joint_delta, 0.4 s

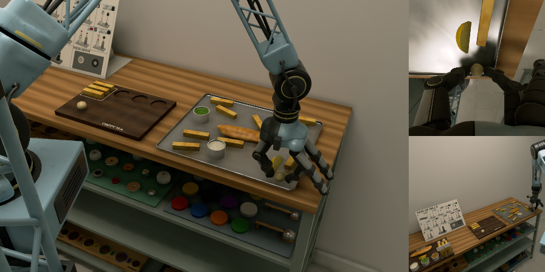R joints 39 47 -21 109 31 27 28, 402 -528 894, -1 -4 -100, -34 -94 4, 28, tips 0 -27 176, 30 120 161, 0 25 178, -30 120 161. Torso joints 606. Camera -404 -405 1600, 80 8 -60, 10 -99 1

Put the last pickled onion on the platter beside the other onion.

R433427484556466512507485t500503499i500494504m500495499r500494504
